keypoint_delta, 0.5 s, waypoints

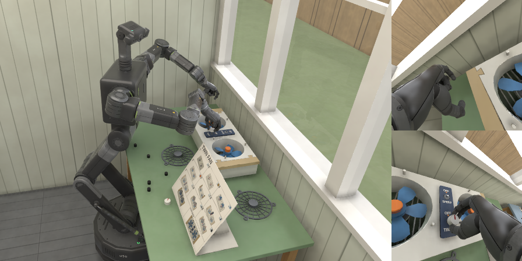R 164 1059 1676, 0 100 0, 97 0 -23, 22, tips 15 27 124, 24 65 126, 6 64 125, -10 43 56, -22 42 51. L 160 1043 2001, 0 100 0, -91 0 -42, 39, tips 15 -10 115, 15 -84 117, 7 -43 74, -10 -40 66, -22 -39 59. Base. Camera 2006, 4 54 84, 100 -6 0

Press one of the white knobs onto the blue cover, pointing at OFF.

R500519500514500496484500503t502517496i498489497m500493498r500500500l501499501 L500500500504500503496500499t500500500m500500500r500500500l500500500 B500500500
